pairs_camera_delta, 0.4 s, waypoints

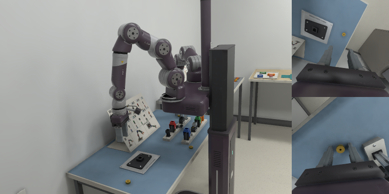R 278 152 2019, 8 96 28, 62 17 -76, 48. L -113 194 1171, 8 95 29, -31 30 -90, 48. Base. Camera 762, -8 -95 -29

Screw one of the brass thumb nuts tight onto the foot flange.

R: position x=+0 y=+0 z=+0 grip=-36 | L: position x=+0 y=+0 z=+0 | base forward=+1 left=+0 turn_left=+0.0
